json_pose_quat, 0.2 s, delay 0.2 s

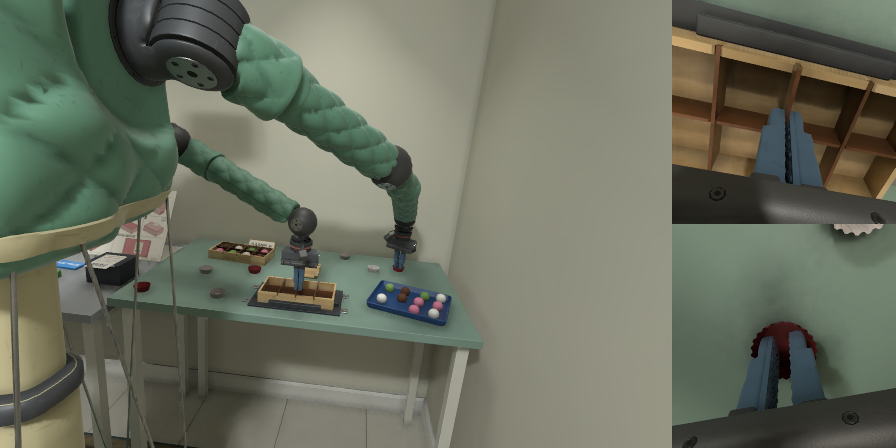R 927 -620 19, 0 0 -100, 47 88 0, 11. L 528 -313 53, 0 0 -100, -12 99 0, 2. Base. Camera -492 -586 541, 95 16 -26, 19 -98 9
{"right": {"position": [0.927, -0.620, 0.019], "rotation": [0.003, 0.244, 0.970, -0.001], "gripper": 0.011}, "left": {"position": [0.528, -0.313, 0.053], "rotation": [0.000, 0.059, -0.998, 0.000], "gripper": 0.002}, "base": [0.000, 0.000, 0.000]}

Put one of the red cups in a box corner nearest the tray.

{"right": {"gripper": 0.012}, "left": {"position": [0.529, -0.313, 0.034], "rotation": [0.021, 0.059, -0.998, 0.003], "gripper": 0.000}}
